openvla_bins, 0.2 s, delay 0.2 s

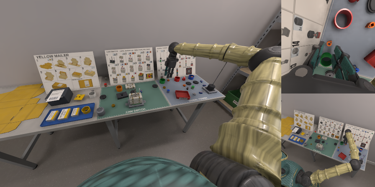R 257 -174 871, 0 75 66, 26 64 -73, 33. Base. Camera 518, 0 -75 -66

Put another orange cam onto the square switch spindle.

128 128 128 128 128 128 75 128 128 128
